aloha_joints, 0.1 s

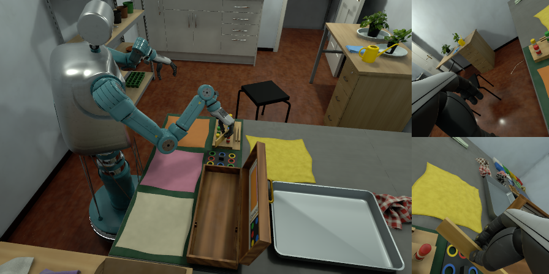R joints 38 10 -7 105 -23 -115 53, 528 -329 141, 1 1 -100, 46 -89 0, 1, tips 15 40 124, 21 55 125, 5 55 125. L joints 50 37 -38 144 32 -113 58, 426 173 227, 9 0 -100, -100 4 -9, 70, tips 15 -4 125, 21 -89 126, 4 -89 125. Torso joints 272. Base. Camera 31 -1121 927, 34 68 -66, 90 -44 0
[0.879, 0.654, -0.668, 2.512, 0.556, -1.981, 1.006, 0.73, 0.015, -0.004, 0.125, 0.021, -0.089, 0.126, 0.004, -0.089, 0.125, 0.658, 0.170, -0.130, 1.839, -0.406, -2.007, 0.929, 0.01, 0.015, 0.040, 0.124, 0.021, 0.055, 0.125, 0.005, 0.055, 0.125, 0.272, 0.000, 0.000, 0.000]

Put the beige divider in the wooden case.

[0.879, 0.655, -0.667, 2.512, 0.556, -1.981, 1.005, 0.73, 0.015, -0.004, 0.125, 0.021, -0.089, 0.125, 0.004, -0.090, 0.126, 0.589, 0.077, 0.030, 1.934, -0.592, -2.019, 0.816, 0.00, 0.017, 0.057, 0.117, 0.020, 0.045, 0.120, 0.005, 0.050, 0.122, 0.272, 0.000, 0.000, 0.000]
